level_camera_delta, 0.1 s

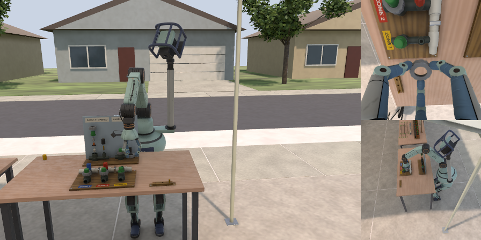R -286 546 1490, 0 100 1, 44 -1 90, 42, tips 0 -29 146, 24 15 146, -26 15 146. Base. Camera 685, 0 23 97, 100 1 0

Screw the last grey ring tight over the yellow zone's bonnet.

R470512460499492501485t500514495i485490493m516492493 B500500500
